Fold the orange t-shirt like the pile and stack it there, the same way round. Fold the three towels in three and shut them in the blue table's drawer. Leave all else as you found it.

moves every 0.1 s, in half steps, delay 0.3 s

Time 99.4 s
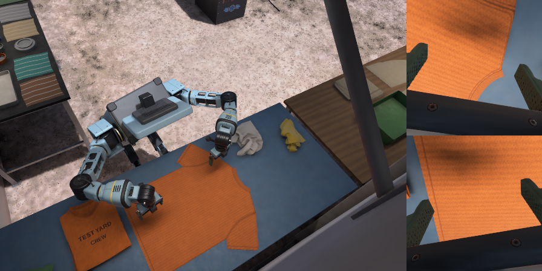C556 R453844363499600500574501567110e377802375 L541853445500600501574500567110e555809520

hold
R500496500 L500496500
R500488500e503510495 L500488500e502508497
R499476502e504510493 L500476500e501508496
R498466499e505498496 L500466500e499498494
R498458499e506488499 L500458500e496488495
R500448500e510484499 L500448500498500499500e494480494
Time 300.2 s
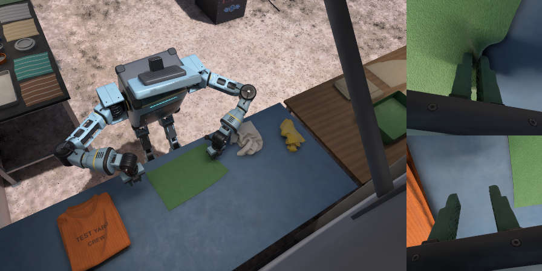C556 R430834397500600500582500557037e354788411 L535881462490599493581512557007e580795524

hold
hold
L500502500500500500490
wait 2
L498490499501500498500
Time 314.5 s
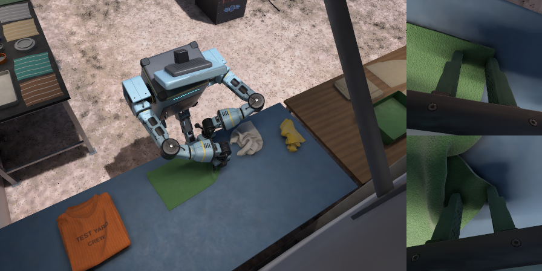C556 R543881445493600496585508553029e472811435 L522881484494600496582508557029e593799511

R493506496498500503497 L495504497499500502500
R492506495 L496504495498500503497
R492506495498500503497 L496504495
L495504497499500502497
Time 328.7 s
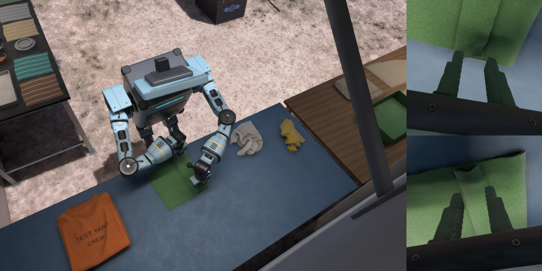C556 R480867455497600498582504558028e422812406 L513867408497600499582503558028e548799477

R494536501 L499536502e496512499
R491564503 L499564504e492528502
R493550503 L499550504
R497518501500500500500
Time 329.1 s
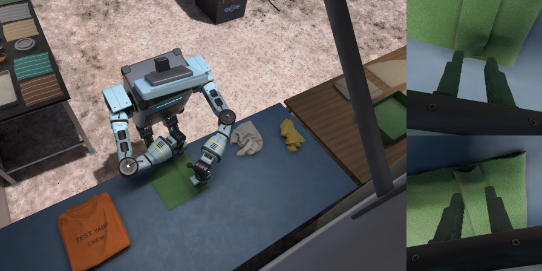C556 R480868455498600498582503558028e422813406 L513868408497600498582504558028e548799477

L500502500
hold
hold
R501510498 L500510500
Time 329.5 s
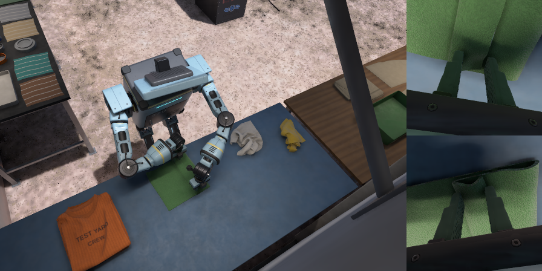C556 R478876455497600498582503558028e420817407 L513876408497600498582503558028e547803477

R501520498 L500520500
R500518500 L500518500
R500508500
L500502500
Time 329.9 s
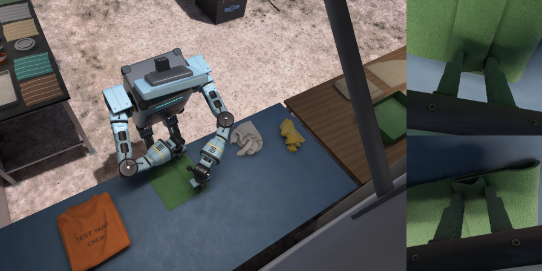C556 R478878455497600498582503558028e420818407 L513878408497600498582503558028e546803477

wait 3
R500502500500500500497 L500502500500500500497
L500502500500500500496
R500502500500500500497
L500500500500500500497
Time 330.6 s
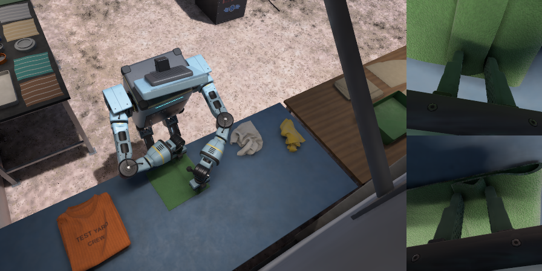C556 R478879455497600498582503558028e420819408 L513879408497600498582503558028e546805477

R500502500500500500497
L500500500500500500497
R500502500500500500497
L501502498500500500497
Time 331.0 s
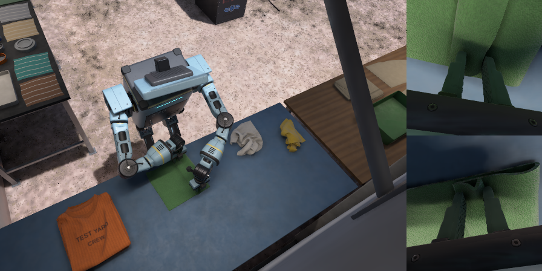C556 R479879455498600498582503558023e420819408 L513879408497600498582504558021e546805477

R500502500500500500497
L500502500500500500497
R498504499499500502497
L502500501500500500497
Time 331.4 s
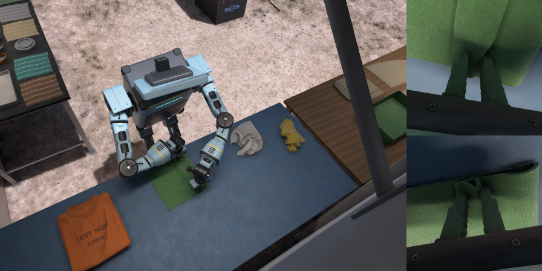C556 R479879455498600498581503558018e420819408 L513879408497600498582504558016e546805477

R500502500502500501497
L500502500500500500497
R500502500500500500497
L500502500500500500497
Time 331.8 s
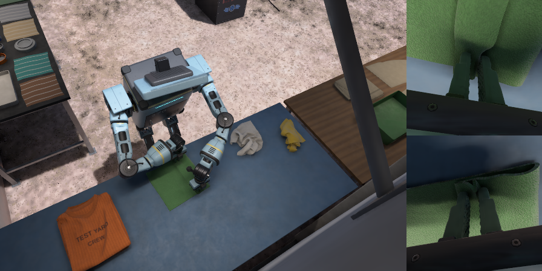C556 R479879455497600497581504558013e420819408 L513879408497600498582504558011e546805477

R500502500500500500497
hold
hold
hold
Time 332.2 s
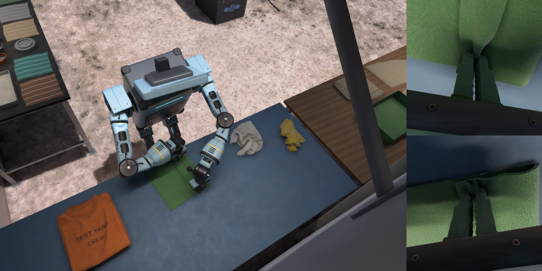C556 R479879455497600498581503558006e420819408 L513879408497600498582504558004e546805477

L502502501500500500490
hold
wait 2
R502490504e508490498 L503490499
R508476510 L505478503
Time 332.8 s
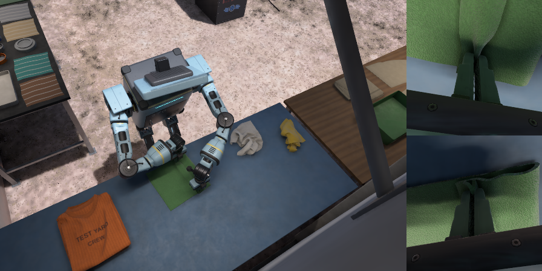C556 R479879455497600498581503558003e420819408 L513879408497600498582504558004e546805477

R515462517 L513462509
R520452520 L518450512
R525448521 L523446515500500500500
R529450521 L528450519e535464516
